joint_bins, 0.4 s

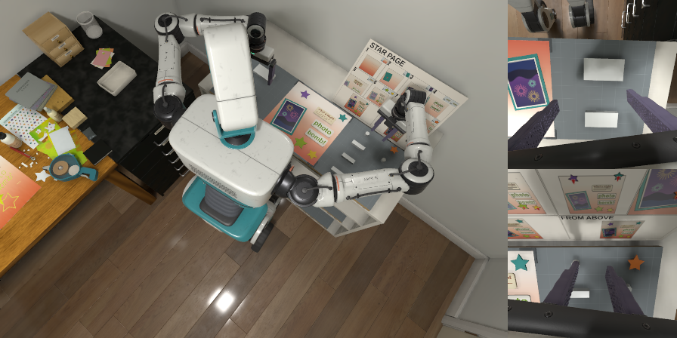R joints 104 54 -114 77 -79 79 36, 525 -399 77, 0 0 -100, -28 -96 0, 51. L joints 96 41 -86 104 96 -96 67, 444 168 151, 0 0 -100, -4 100 0, 128. Torso joints 324. Base. Camera -201 -217 1152, 27 16 -95, 53 -85 1

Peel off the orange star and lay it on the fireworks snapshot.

123 143 133 105 126 133 35 101 128 128 128 128 128 128 128 255 128 128 128 128
